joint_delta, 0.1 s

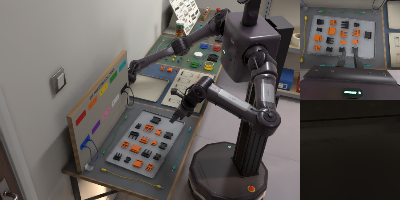R joints 47 18 -38 32 -37 37 106, 737 -111 74, 62 78 -7, -2 -7 -100, 110. L joints 42 68 -40 126 -73 -17 98, 463 203 157, 40 -29 -87, -59 -81 0, 24. Torso joints 738. Base. Camera 816 1412 1276, -15 -77 -63, -98 20 0

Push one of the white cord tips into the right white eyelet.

R515486484465506517498500 B500500500
